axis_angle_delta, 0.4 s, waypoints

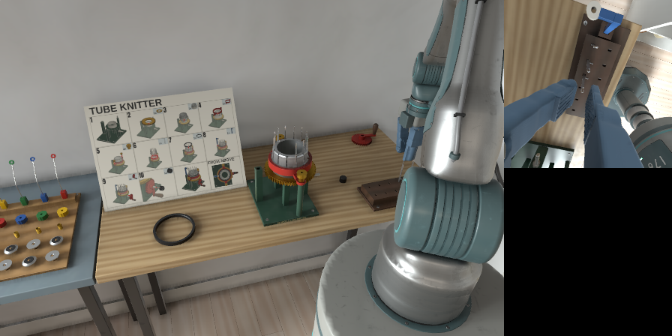R 490 -132 131, -2 1 -100, -96 -28 2, 17. Base. Camera -370 258 727, 80 4 -60, 4 -100 -3

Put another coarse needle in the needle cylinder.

position: 0.4 0.2 -4.6; rotation: -0.62 -0.78 -0.05 0.5
base: 0.0 0.1 0.0
